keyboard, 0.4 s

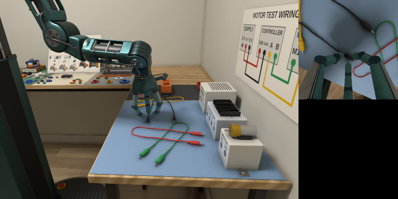R -14 328 651, 9 100 0, 2 -1 -100, 27, tips 0 -22 153, 18 11 152, -19 11 153. Base. Camera 364, -1 39 92, 100 3 0

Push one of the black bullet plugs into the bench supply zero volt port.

> r20 x1
